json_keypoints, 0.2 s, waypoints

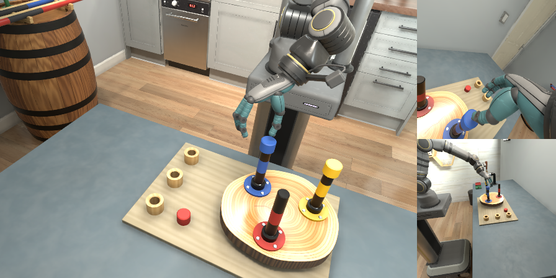R 546 41 226, 21 11 -97, 46 -89 0, 42, tips 13 12 104, 20 67 106, 6 67 105. Base. Camera 1002 128 577, -71 -30 -64, -43 90 6
{"arm": {"points": [521.3, 28.7, 342.4, 531.7, 69.0, 225.6, 560.6, 13.8, 225.8], "thumb": [12.8, 11.9, 104.5], "index": [20.3, 66.9, 105.5], "middle": [5.7, 66.8, 105.2]}, "base": [0.0, 0.0, 0.000]}

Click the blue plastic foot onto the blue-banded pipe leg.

{"arm": {"points": [524.4, 27.7, 343.0, 532.2, 67.1, 225.7, 561.1, 11.7, 225.7], "thumb": [12.8, 11.6, 104.5], "index": [20.3, 67.1, 105.6]}}
